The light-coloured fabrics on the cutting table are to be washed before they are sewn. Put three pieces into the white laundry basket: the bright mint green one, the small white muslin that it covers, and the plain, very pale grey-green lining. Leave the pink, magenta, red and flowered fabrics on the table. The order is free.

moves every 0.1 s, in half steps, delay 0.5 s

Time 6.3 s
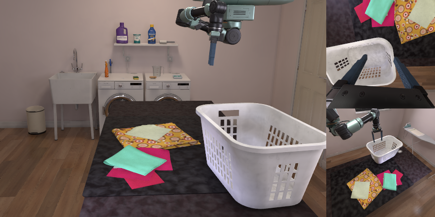C515 R554543619492599493508507599080e527491690

hold
R498502500
R489506502
R475514503
R460522506498500500500
R444532510496500499500
R429542517496500501500
R415550524e478542553
R407558533496500501500e479554559
R398568545495500503500e482556572
R393574558495500505500e489554586
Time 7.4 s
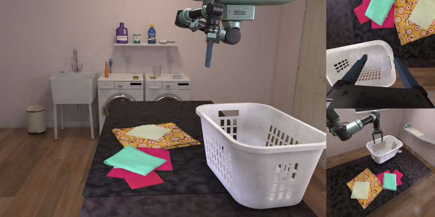C515 R549546620492599493508508599080e526493693

R392582571495498505500e497558589
R396586584494496507500
R401590595496496509500e517574600
R412594604496496509500e529580601
R425594610495494511500e542578597
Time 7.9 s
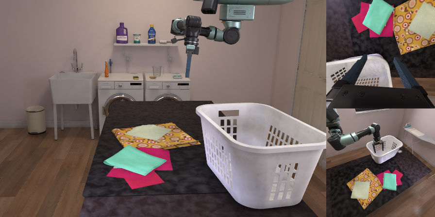C515 R525560628491599489508512599080e520505709

R436594615497492514500e555578594
R450592616499492514500e567580586
R465588611500490516500e576576576
R477582604500488516500e582572565
R486574593500488516500e587568552
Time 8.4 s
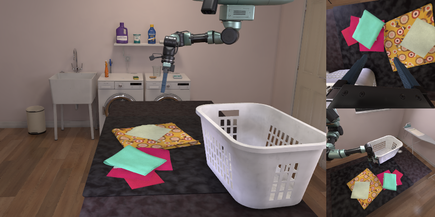C515 R498585652486598484504517598080e524524736

R492568584502490519500e589566540
R498560573504490519500e588562527
R503552562506490520500e585558514
R503542552506490520500e579552505
R503534544506490518500e573546495
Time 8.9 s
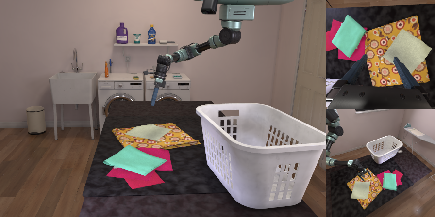C515 R485610683474595480493518598080e543545759

R501526535507492516500e564540489
R498518528507494516500e554536485
R499514522507494516500e546530486
R498510518505494513500e538524486
R497506512506496510500e528518486
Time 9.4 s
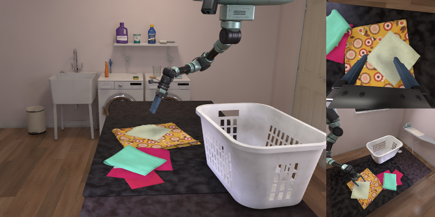C515 R485626702459589480480513597080e567562765

R498504510505498507500e519514486
R497502505503498505500e514510491
hold
R500500502
hold
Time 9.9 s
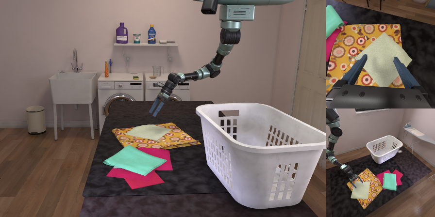C515 R484631710448583482472504596080e582571761

hold
hold
R496520501
R491542502
R487560501
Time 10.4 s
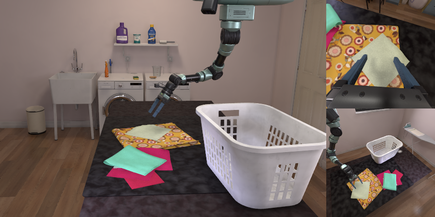C515 R484631711445582483470500595080e585573759

R483574502
R485576503
R489568502
R494552501
R498538500
R500530502
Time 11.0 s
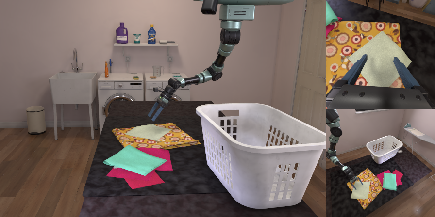C515 R482640712445582483470500595080e583574757

R500524500
R500512500
hold
hold
hold
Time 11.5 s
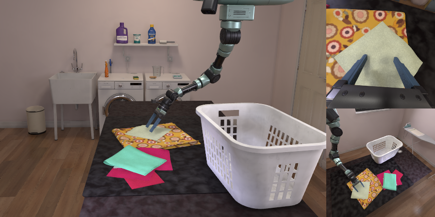C515 R480656712445582483470500596080e579577751

hold
hold
R498508500500500500490
R496508499500500498490
R498510500500500498490
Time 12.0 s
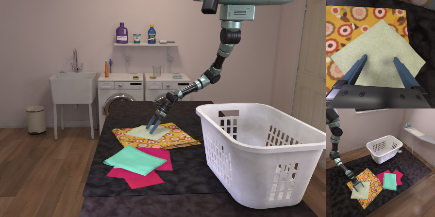C515 R479659712444581483470500595080e579578750

R500508500500500498490
R502508500500500498490
R500510500500500498490
R502508500500502498490
R502508500500502498490
R502510500500500498490
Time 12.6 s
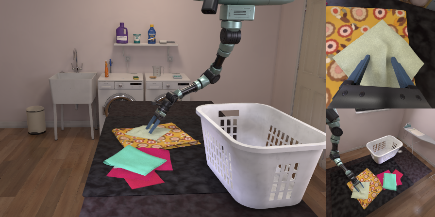C515 R479659712444581482470500595063e578578750

R502508500502500498490
R502508500502500498490
R502510500500500498490
R502508502501500496490
R502508502501500496490
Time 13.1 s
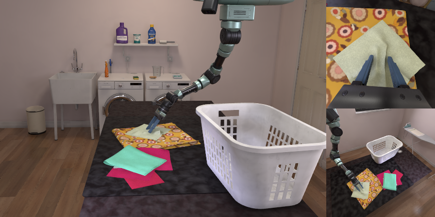C515 R479659712444581483471500596043e579578750

R500508500500500498492
R502508500500500498493
hold
R502500500
R502488500
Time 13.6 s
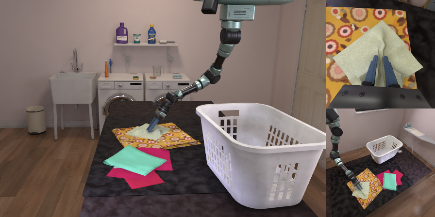C515 R479659712444581483471500596017e579578750

R500468502500500498495
R500446502
R502428500
R502418500
R500416500
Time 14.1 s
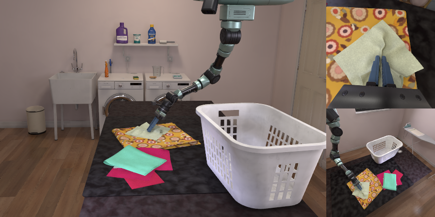C515 R479658712444581483471500596007e579578750

R500422500
R500436500
R500450500
R500468500
hold
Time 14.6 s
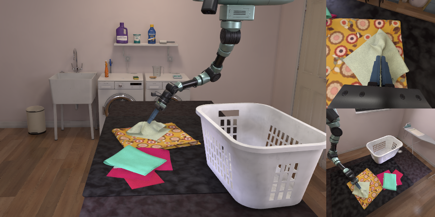C515 R479643712445582483471500596003e581575755

R498498498
hold
hold
hold
hold
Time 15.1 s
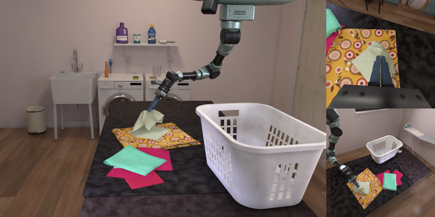C515 R479626712445582483471500596003e580571760

hold
hold
hold
hold
R500478500
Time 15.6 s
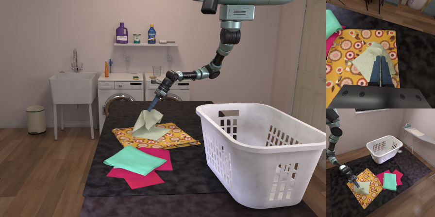C515 R479626712445582483471500596003e580571760

R501452496
R503428488500498500500
R505414477500496500500
R508410455500490500500
R509414439500486500500
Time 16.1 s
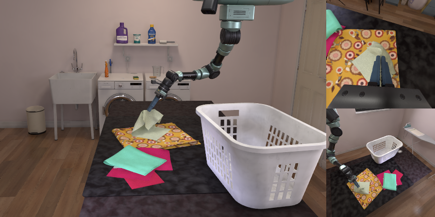C515 R479626712445582483471500596003e580571760

R515422423500482500500
R517428414500480500500
R519432412500480502500
R522432411499480504500
R526432411497480503500
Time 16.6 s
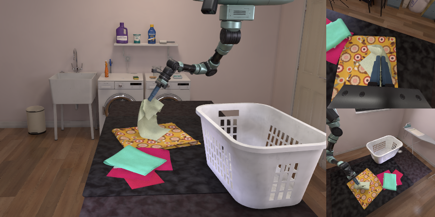C515 R480607706446582481467500594003e575567763

R527432412495478505500
R529434414494478507500
R531432415495480505500
R535432416497480505500
R537432416495480505500
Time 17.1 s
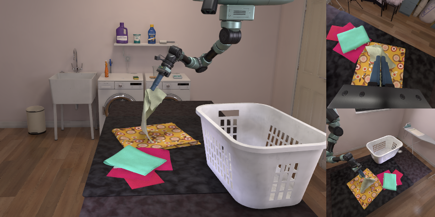C515 R485586683449581472451499587003e558561759

R538434418495480505500
R542434419495480505500
R546432420495480505500
R548432420495480503500
R552436423495480503500
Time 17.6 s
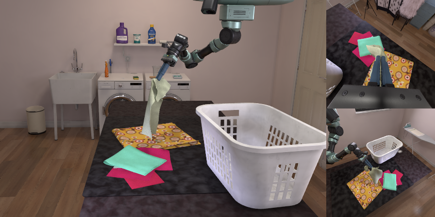C515 R494567659452578459435500576003e542553750

R556438424495480503500
R562442423496480501500e475460425
R564448422498480500500e481460420
R570456421498478502500e489460420
R574460424498478502500
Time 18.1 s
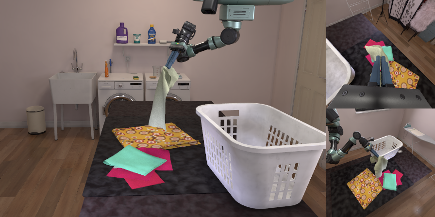C515 R506548637458574447422499562003e528541734

R580466425498478500500
R581472428500478500500
R587478429500478500500
R589484431498478500500
R592492434498478500500
